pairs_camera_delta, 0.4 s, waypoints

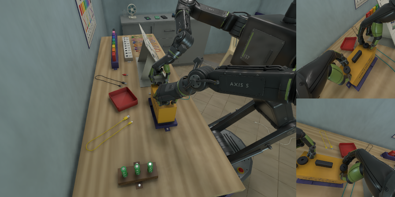R 58 -80 727, 0 91 41, -100 -3 7, 33, tips 15 23 124, 24 70 125, 6 71 125, -10 40 66, -21 40 59. L 81 11 623, 9 53 84, 95 21 -24, 32, tips 15 -24 124, 24 -70 125, 7 -70 125, -10 -40 66, -21 -40 59. Base. Camera 566, 0 -74 -67

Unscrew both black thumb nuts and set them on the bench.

R: position x=+0 y=+3 z=-3 rotation rx=+7.0 ry=+29.9 rz=+22.2 grip=+1 thumb thumb_x=+0 thumb_y=+0 thumb_z=+0 index index_x=+0 index_y=+0 index_z=+0 middle middle_x=+1 middle_y=+1 middle_z=+0 ring ring_x=+0 ring_y=+0 ring_z=+0 little little_x=+0 little_y=+0 little_z=+0 | L: position x=+1 y=+1 z=+1 rotation rx=-5.5 ry=+7.1 rz=+10.0 grip=-1 thumb thumb_x=+0 thumb_y=+0 thumb_z=+0 index index_x=+0 index_y=+0 index_z=+0 middle middle_x=-1 middle_y=+0 middle_z=+0 ring ring_x=+0 ring_y=+0 ring_z=+0 little little_x=+0 little_y=+0 little_z=-1 | base forward=+0 left=+0 turn_left=+0.0
